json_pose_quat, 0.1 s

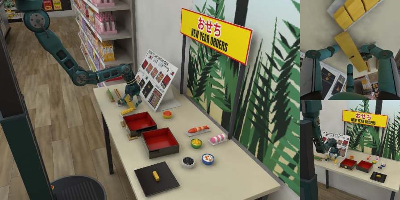R 523 38 32, 0 34 -94, -51 81 30, 68, tips 0 -42 153, 36 21 152, -37 21 152. Base. Camera 23 -1230 810, 39 78 -49, 89 -46 -2
{"arm": {"position": [0.523, 0.038, 0.032], "rotation": [0.044, -0.261, 0.950, 0.168], "gripper": 0.068, "thumb": [0.000, -0.042, 0.153], "index": [0.036, 0.021, 0.152], "middle": [-0.037, 0.021, 0.152]}, "base": [0.000, 0.000, 0.000]}

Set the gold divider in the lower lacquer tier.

{"arm": {"rotation": [0.045, -0.261, 0.950, 0.168], "gripper": 0.066, "thumb": [0.000, -0.040, 0.153], "index": [0.035, 0.020, 0.152], "middle": [-0.036, 0.021, 0.152]}}
